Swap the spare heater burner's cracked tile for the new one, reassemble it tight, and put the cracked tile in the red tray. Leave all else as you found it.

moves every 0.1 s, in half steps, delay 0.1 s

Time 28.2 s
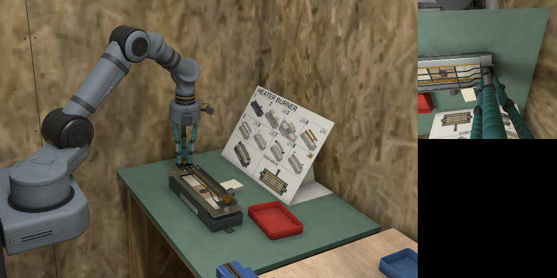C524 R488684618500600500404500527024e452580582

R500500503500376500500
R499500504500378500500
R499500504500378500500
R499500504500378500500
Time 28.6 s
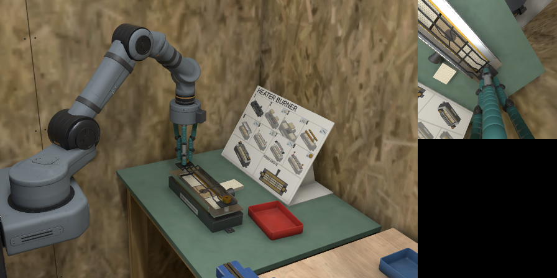C524 R488684618500600500419500442024e454579581

R497500503500378500500
R497500503500378500500
R497500503500378500500e501498499
R497500503500378500500
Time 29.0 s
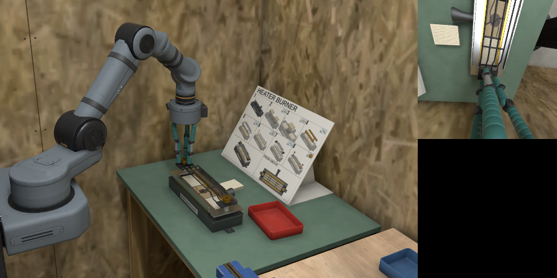C524 R488684618500600500494500400024e456578580

R497500503500378500500
R497500503500380500500
R497500503500380500500
R497500503501380499500
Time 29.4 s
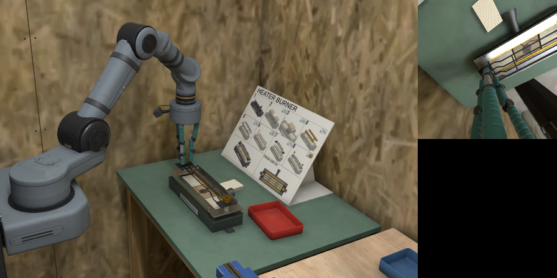C524 R488684618500600500575500434024e457578579

R497500503501378499500
R497500503500378500500
R499500501500378500500
R499500501500380500500
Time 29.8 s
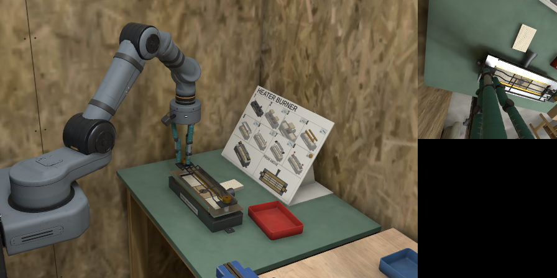C524 R488684618500600500598500518024e459577578

R499500501500380500500
R499500501501380499500
R499500501501380499500
R499500501500378500500
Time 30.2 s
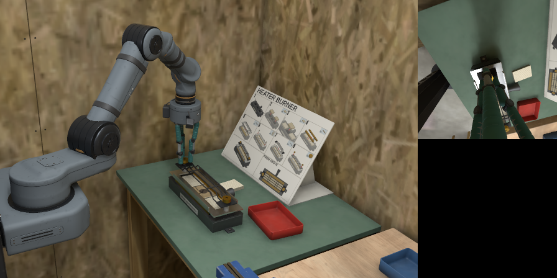C524 R488684618500600500548500588024e461578576

R499500501500386500500
R499496501500430500500
R499492501
hold
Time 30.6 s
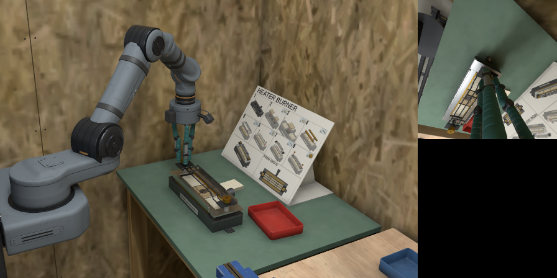C524 R488684618500600500475500597024e462578575

hold
hold
R501482501
R503468503500508500500
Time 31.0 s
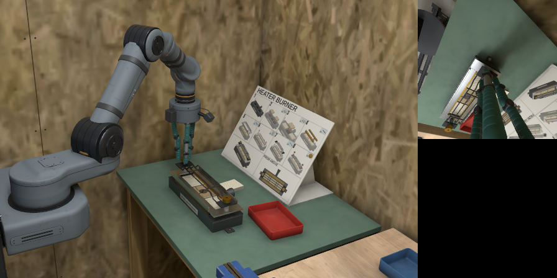C524 R488683618500600500473500596024e462578575

R515468510501532499500
R532480516500560500500
R549496525500584500500
R559512532500602500500
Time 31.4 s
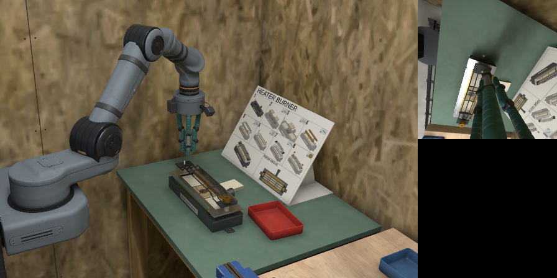C524 R492677621500600500505500600024e462578575

R560528533500608500500
R559540535501610499500
R559558532503606497500
R555574530503600497500
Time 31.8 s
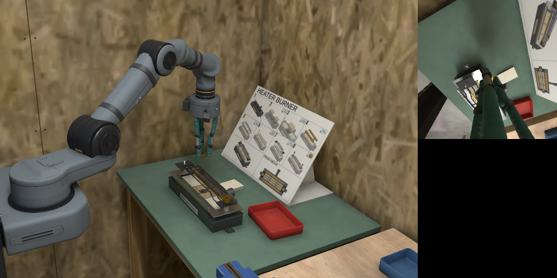C524 R505684628499600499575501566024e470590583

R541586525501574499500
R528586517501546499500
R515570510503522497500
R504546504503506497514
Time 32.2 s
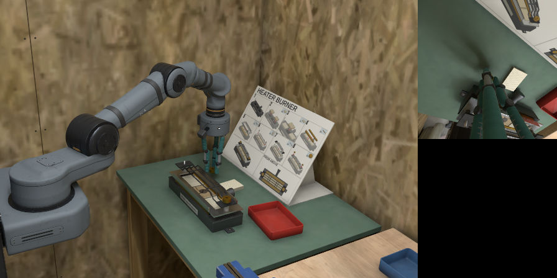C524 R512702632499600499597501523024e476607589

R500522500501500499500
hold
hold
R500500500
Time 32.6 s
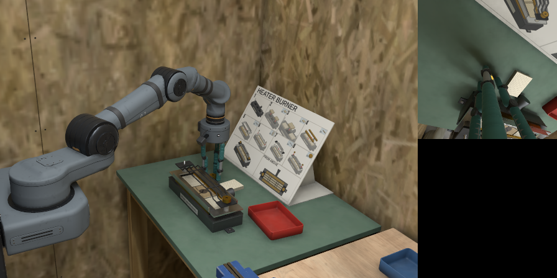C524 R513706632500600500598500522039e477611590

hold
hold
R500476500
R500450497500506500500
R502430482500530500500
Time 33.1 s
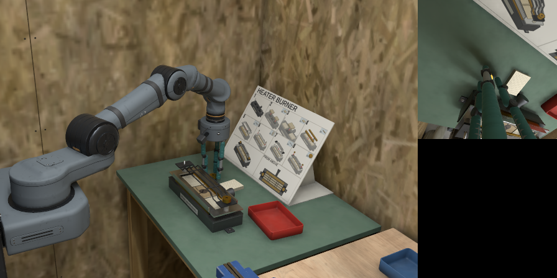C524 R513703632500600500598500522039e477609590

R502424465500558500500
R505432453500582500500e485436470
R505446445499598501500e485446470
R505458439499606501500e486452469
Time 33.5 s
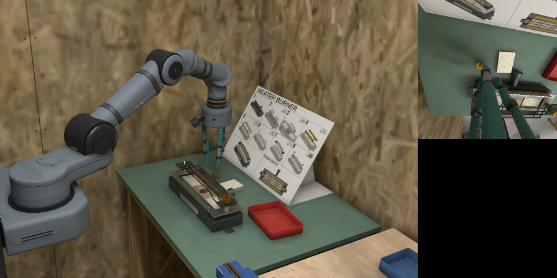C524 R514688625501600501597500474039e475597584

R505466439499606501500
R505474439499606501500
R506478441499604501500
R506480441499604501500
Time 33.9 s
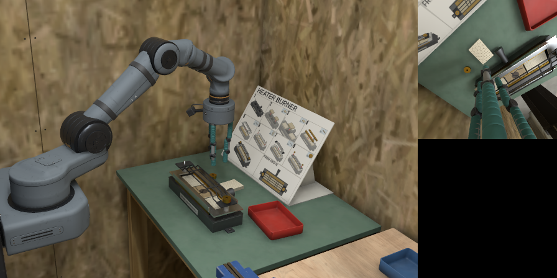C524 R515681612500600500550500413039e472587577

R505480442499606501500
R506482441500606500500
R506486441500604500500
R505488442499604501500
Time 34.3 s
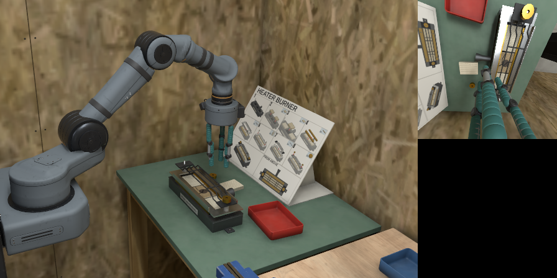C524 R517677599500600501474501404039e470581570

R506488441499606501500
R506490441499606501500
R506492441500606500500
R505494442500604500500
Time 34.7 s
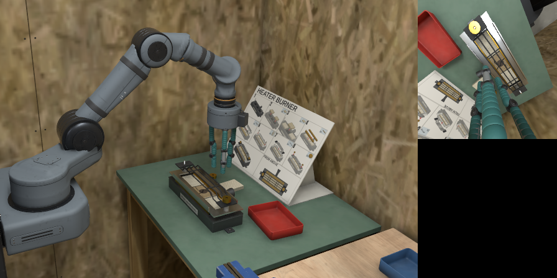C524 R518674586500600501413500451039e468578564

R506494441499606501500
R505496442499604501500e495504480
R506498441499606501500
R505502442499604501500
